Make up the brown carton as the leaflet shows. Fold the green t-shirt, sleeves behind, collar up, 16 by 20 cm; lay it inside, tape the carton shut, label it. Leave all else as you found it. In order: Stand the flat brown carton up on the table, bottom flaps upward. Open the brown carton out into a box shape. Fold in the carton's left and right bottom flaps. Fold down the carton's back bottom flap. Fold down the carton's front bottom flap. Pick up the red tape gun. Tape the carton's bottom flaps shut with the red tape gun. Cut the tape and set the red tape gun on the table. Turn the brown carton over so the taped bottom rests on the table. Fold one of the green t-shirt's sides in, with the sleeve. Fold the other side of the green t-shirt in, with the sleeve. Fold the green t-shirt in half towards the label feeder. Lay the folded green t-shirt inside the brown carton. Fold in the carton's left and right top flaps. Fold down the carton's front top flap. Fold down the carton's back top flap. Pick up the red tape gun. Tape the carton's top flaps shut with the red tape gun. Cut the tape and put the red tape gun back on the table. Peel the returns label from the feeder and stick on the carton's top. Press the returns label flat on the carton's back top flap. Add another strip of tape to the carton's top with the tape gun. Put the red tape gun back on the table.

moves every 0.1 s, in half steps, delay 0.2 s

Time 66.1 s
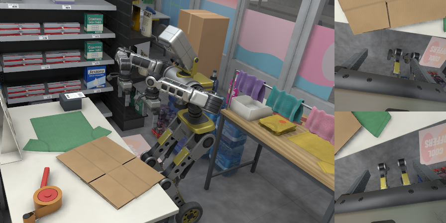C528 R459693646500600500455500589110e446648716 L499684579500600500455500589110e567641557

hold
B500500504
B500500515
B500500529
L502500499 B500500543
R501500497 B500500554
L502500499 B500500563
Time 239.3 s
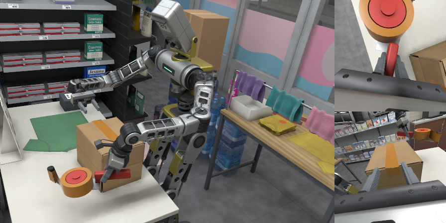C528 R430678578561518423422500438056e441675677 L463689472460592497492500600022e548637509

R500538500e501538502 L500534500e502536499
R501548502e503546501 L500546500e502546499
R501552502e502546499 L500550500e503548501
R500546500e502542499 L500544500e502544499
R500538500e500540500 L500534500e502538499
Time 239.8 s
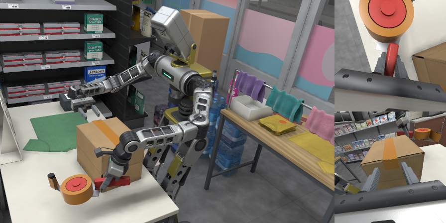C528 R430689578561518423422499438056e441685677 L463700471460592497492500600022e547647509

R500538500e500540500 L500534500e502540499
R500538500e500540500 L500534500e502540499
R500540500e501540502 L500536500e502540499
R501534502e499538503 L500530500e502536499
R501520502e497530504 L500518500e502528499
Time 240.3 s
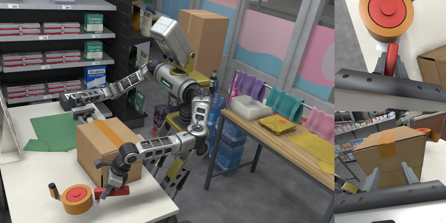C528 R430700578561518423422499438056e441696677 L463711471460592497492500600022e547659509

hold
hold
hold
hold
hold
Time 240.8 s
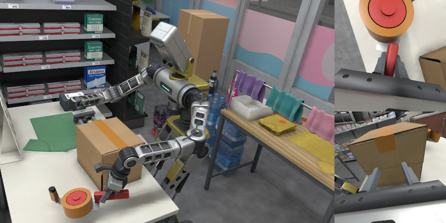C528 R430702578561518423422499438056e441700677 L463714471460592497492500600022e547662509

L502522499498500510500
L502548499497500515500
L503560501497500515500
L501556502498500514500
L500540500499500512500
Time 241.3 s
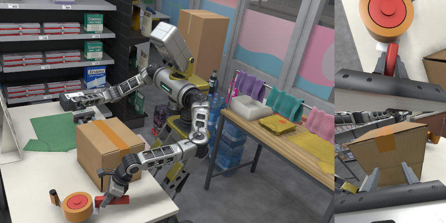C528 R430702578561518423422500438056e441700677 L463723471454588495492501600022e551666509

L499524498498498510500
L500514500
L501512502498500505500
R500500500 L500506500
hold
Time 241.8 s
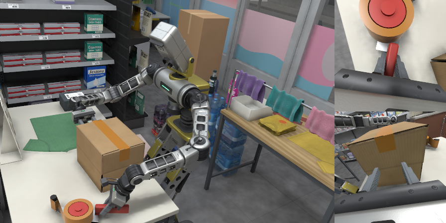C528 R430702578561518423422499438056e441700677 L463731471448585495491501600022e553670510

hold
hold
L500500500500500500510
L498500501500500500534
L498500501
hold
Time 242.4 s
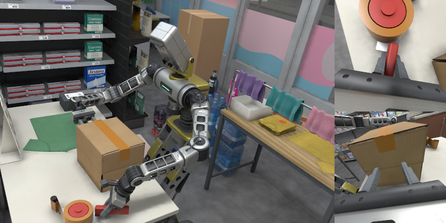C528 R430702578561518423422499438056e441700677 L463731471448585495491501600052e553670510

hold
L503498501
L512478501
L521454501
L523442502
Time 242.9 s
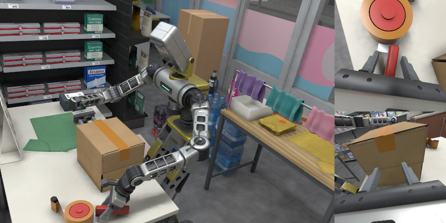C528 R430702578561518423422499438056e441700677 L464729472448585495491501600056e555670510

L521446502
L514468502
hold
hold
hold
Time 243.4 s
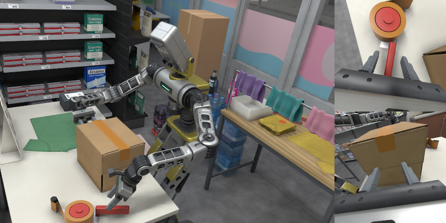C528 R430702578561518423422499438056e441700677 L469719472448585494491501600056e561665509

hold
hold
L499502498
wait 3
L506490515504512507500
L511480530507524514500
L516476535506528517500
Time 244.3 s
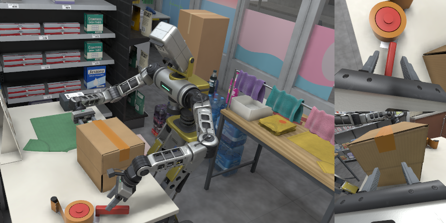C528 R430702578561518423422499438056e441700677 L469719472447585496492500600056e562666509

L516476535506528517500
L514476536508528516500
L514474536508528516500
L516474535508528516500
L518476536508528516500
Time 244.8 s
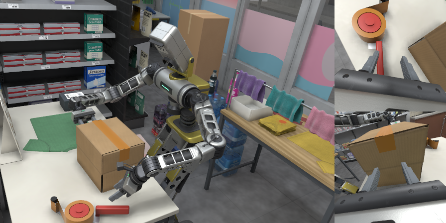C528 R430702578561518423422499438056e441700677 L473712482436575516519495598056e570666510

L517476536506528517500
L516476535506528517500
L516474535507528514500
L518476536507528514500
L518476536508528516500
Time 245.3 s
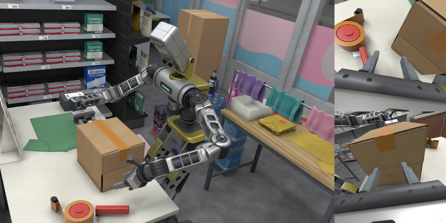C528 R430702578561518423422499438056e441700677 L477705492433563539545494589056e574666510

L517476534508528516500
L517476534508528516500
L520474535508530516500
L520474535506528515500
R501500497 L516480535508526516500
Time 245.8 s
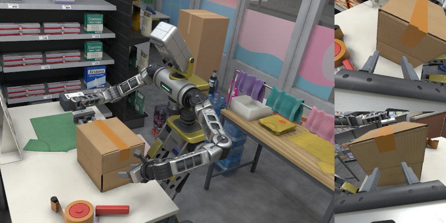C528 R430702578561518423422499438056e441700677 L482698501438550560568497573056e574667511

R509500486 L499504537516516519500
R517502476500502500500 L479530538523506519500
R519504472 L471542540526500520500
R518504473 L472538537525500519500
R511502483 L483522520515500512500
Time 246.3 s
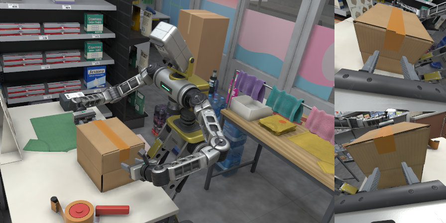C528 R433703575561518422421499438056e441700675 L481699512441529575579501562056e572673511

R504500494 L494508505
L500500500
hold
hold
hold
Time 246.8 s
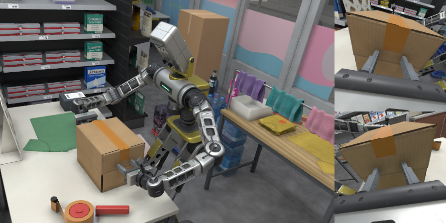C528 R435703572561518422421499438056e442701674 L478704515439517577579501562056e570677512

R505500493 L495500507
R511500486 L489500514
R510500488 L491500514
R508500494 L493500508502500499500
R512500492 L491500509
R513500491499498498500 L491500509
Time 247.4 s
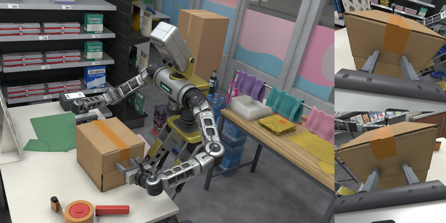C528 R435703570560518422421499439056e442701673 L477703517439518577579501562056e570677512

hold
hold
R512474494492496493500 L491474509508498507500
R512452494483496489500 L492452506516498514500
R512454494476496497500 L494454505509498522500
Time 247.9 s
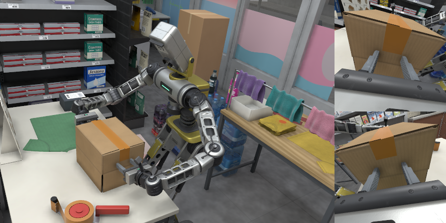C528 R435702570559516421420500440057e442701673 L477703517440517578579500561056e570677512

R513468491475494508500 L495466503498500526500
R513472491476494515500 L495472503492500529500
R512474492477496516500 L495474503491498527500
R512484492479496520500 L495484503489498526500
R512494492481496523500 L495492503484498526500
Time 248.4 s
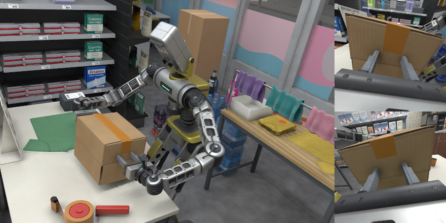C528 R436692569560502420421484441056e444703671 L477693517439502579578517560056e570678512

R512498492481496525500 L494496501481498525500
R512498492481496525500 L495496503481498525500
R512500492481496525500 L495498503483498524500e499498498
R512500494481496525500 L495498503483498524500
R512500494481498525500 L495496503484498526500
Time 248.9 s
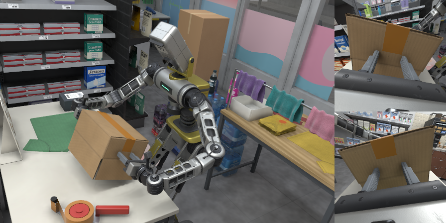C528 R436690568560500420428457446056e444704670 L478691516439501579571544555056e570678513

R512500492481498525500 L496496505484498526500
R510500493481496525500 L495496503481500525500
R510500493481496525500 L495498503481500525500
R510504493482498527500 L495500503482498527500
R512508492481498528500 L495502503482498530500
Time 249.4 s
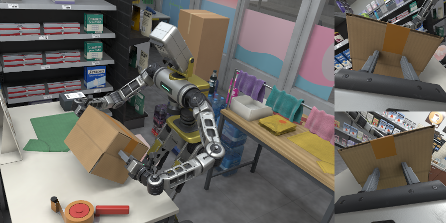C528 R436690568561499420441433456056e445705668 L478691515439501579559567544056e570679513

R512508492481498528500e510508484 L495502503482498530500
R511508490481498528500 L496504502481500528500
R511508490481498528500 L496502502482500530500
R509508491482498530500 L496502505482500530500
R509510491482498530500 L496504505482500530500
